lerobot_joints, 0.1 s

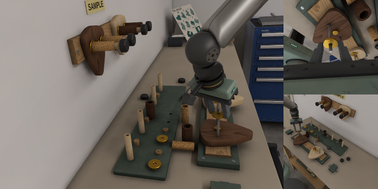R joints -25 21 5 111 -15 71 -23, 400 142 134, -21 -37 -91, 87 -50 0, 36. Torso joints 533. Base. Camera 430 763 482, 27 -87 -42, -96 -26 -9
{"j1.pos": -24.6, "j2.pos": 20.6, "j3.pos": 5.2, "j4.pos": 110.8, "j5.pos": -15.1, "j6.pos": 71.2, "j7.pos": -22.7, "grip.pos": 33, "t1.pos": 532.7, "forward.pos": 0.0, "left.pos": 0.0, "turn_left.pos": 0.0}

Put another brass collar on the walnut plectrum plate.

{"j1.pos": -24.7, "j2.pos": 24.0, "j3.pos": 5.1, "j4.pos": 112.7, "j5.pos": -16.0, "j6.pos": 66.1, "j7.pos": -21.1, "grip.pos": 0, "t1.pos": 532.7, "forward.pos": 0.0, "left.pos": -0.2, "turn_left.pos": 0.0}
